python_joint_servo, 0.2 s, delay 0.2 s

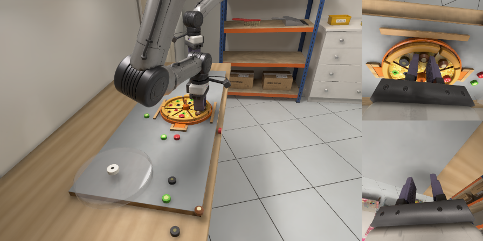R joints -5 69 -52 126 35 -65 19, 208 -341 126, 0 0 -100, 64 -77 0, 35. L joints 22 21 -106 110 16 -84 101, 103 24 47, 0 0 -100, 5 100 0, 21. Torso joints 581. Base. Camera -70 800 495, 26 -80 -54, -96 -27 -6
right.servo_j([-0.085, 1.202, -0.899, 2.196, 0.606, -1.136, 0.323])
right.gripper.move(0.035)
left.servo_j([0.393, 0.361, -1.845, 1.916, 0.288, -1.468, 1.754])
left.gripper.move(0.021)
torso.move(0.581)
base.move(0.000, 0.000, 0.000)

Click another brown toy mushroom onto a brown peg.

right.servo_j([-0.085, 1.204, -0.898, 2.198, 0.607, -1.137, 0.324])
left.servo_j([0.390, 0.362, -1.842, 1.917, 0.286, -1.469, 1.759])
left.gripper.move(0.036)
